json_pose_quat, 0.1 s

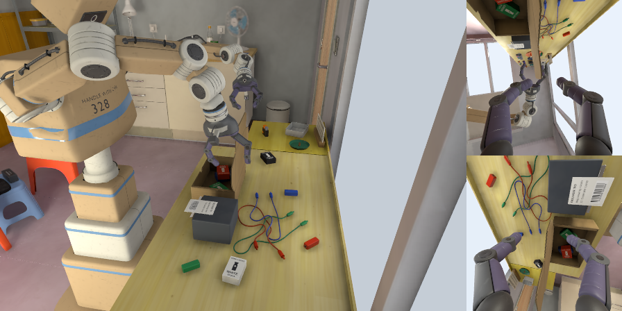R 546 -174 209, 22 17 -96, -98 7 -21, 77, tips 0 -47 146, 0 47 146. L 555 107 277, 18 -90 -41, 98 15 9, 40, tips 0 29 146, 0 -28 146. Base. Camera 671 -916 633, -14 87 -48, 99 16 0
{"right": {"position": [0.546, -0.174, 0.209], "rotation": [0.139, -0.682, 0.718, -0.012], "gripper": 0.077, "thumb": [0.000, -0.047, 0.146], "index": [0.000, 0.047, 0.146]}, "left": {"position": [0.555, 0.107, 0.277], "rotation": [0.437, 0.564, 0.622, -0.324], "gripper": 0.040, "thumb": [0.000, 0.029, 0.146], "index": [0.000, -0.028, 0.146]}, "base": [0.000, 0.000, 0.000]}

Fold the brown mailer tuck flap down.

{"right": {"position": [0.546, -0.173, 0.206], "gripper": 0.060, "thumb": [0.000, -0.035, 0.146], "index": [0.000, 0.034, 0.146]}, "left": {"position": [0.554, 0.103, 0.274], "gripper": 0.033, "thumb": [0.000, 0.023, 0.145], "index": [0.000, -0.024, 0.146]}}
